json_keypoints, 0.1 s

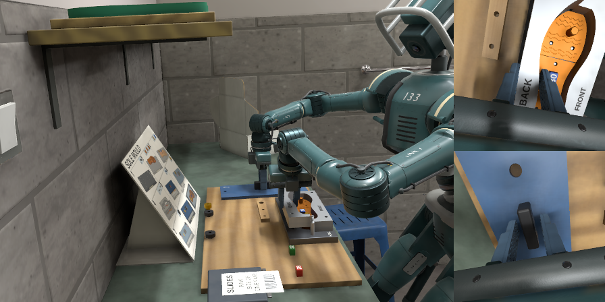R 465 -268 41, 0 0 -100, -2 100 0, 31. L 419 -12 74, 0 -34 -94, -100 0 0, 28. Base. Camera 600 1147 547, -1 -97 -26, -100 3 -5
{"right": {"points": [465.1, -267.8, 160.7, 465.3, -293.3, 40.7, 464.1, -242.2, 40.7]}, "left": {"points": [419.2, 29.3, 187.1, 395.2, -11.7, 74.3, 443.2, -11.7, 74.3]}, "base": [0.0, 0.0, 0.000]}

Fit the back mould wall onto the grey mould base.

{"right": {"points": [464.7, -267.8, 160.6, 465.2, -293.3, 40.6, 463.9, -242.2, 40.7]}, "left": {"points": [418.6, 30.7, 179.8, 399.1, -11.3, 67.4, 437.6, -10.9, 67.2]}, "base": [-0.2, -0.1, 0.000]}
